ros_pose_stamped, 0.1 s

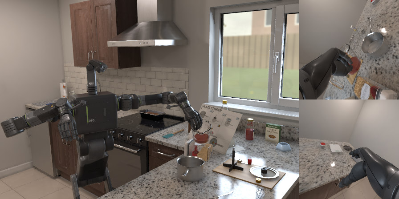R 479 -238 304, 44 16 -88, 86 -37 36, 96, tips 15 -12 123, 21 106 124, 4 106 125, -13 107 122, -28 104 102. L 465 488 228, 19 22 -96, -97 20 -15, 0, tips 15 -45 123, 21 -62 125, 4 -55 125, -12 -57 121, -27 -65 109. Base. Camera 1817 -511 744, -87 45 -19, 46 89 -3
right_pose: {position: {x: 0.4789, y: -0.2380, z: 0.3040}, orientation: {x: 0.794, y: 0.559, z: 0.233, w: 0.062}}
right_gripper: {position: 0.0960}
right_thumb: {thumb_x: 0.0150, thumb_y: -0.0121, thumb_z: 0.1231}
right_index: {index_x: 0.0211, index_y: 0.1057, index_z: 0.1242}
right_middle: {middle_x: 0.0040, middle_y: 0.1064, middle_z: 0.1253}
right_ring: {ring_x: -0.0125, ring_y: 0.1068, ring_z: 0.1216}
right_little: {little_x: -0.0282, little_y: 0.1044, little_z: 0.1022}
left_pose: {position: {x: 0.4648, y: 0.4882, z: 0.2282}, orientation: {x: -0.633, y: 0.759, z: 0.026, w: 0.146}}
left_gripper: {position: 0.0000}
left_thumb: {thumb_x: 0.0155, thumb_y: -0.0445, thumb_z: 0.1228}
left_index: {index_x: 0.0206, index_y: -0.0619, index_z: 0.1246}
left_middle: {middle_x: 0.0039, middle_y: -0.0554, middle_z: 0.1255}
left_ring: {ring_x: -0.0124, ring_y: -0.0572, ring_z: 0.1212}
left_little: {little_x: -0.0271, little_y: -0.0649, little_z: 0.1089}
base: {forward: 0.0000, left: 0.0000, turn_left: 0.000}

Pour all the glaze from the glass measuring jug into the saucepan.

right_pose: {position: {x: 0.4787, y: -0.2382, z: 0.3040}, orientation: {x: 0.794, y: 0.559, z: 0.232, w: 0.061}}
right_thumb: {thumb_x: 0.0149, thumb_y: -0.0120, thumb_z: 0.1231}
right_index: {index_x: 0.0211, index_y: 0.1056, index_z: 0.1243}
right_middle: {middle_x: 0.0039, middle_y: 0.1063, middle_z: 0.1253}
right_ring: {ring_x: -0.0126, ring_y: 0.1067, ring_z: 0.1216}
right_little: {little_x: -0.0282, little_y: 0.1043, little_z: 0.1022}
left_pose: {position: {x: 0.4782, y: 0.4908, z: 0.2219}, orientation: {x: -0.566, y: 0.808, z: 0.051, w: 0.154}}
left_thumb: {thumb_x: 0.0108, thumb_y: -0.0695, thumb_z: 0.1099}
left_index: {index_x: 0.0200, index_y: -0.0471, index_z: 0.1193}
left_middle: {middle_x: 0.0048, middle_y: -0.0464, middle_z: 0.1212}
left_ring: {ring_x: -0.0121, ring_y: -0.0543, ring_z: 0.1202}
left_little: {little_x: -0.0278, little_y: -0.0631, little_z: 0.1087}
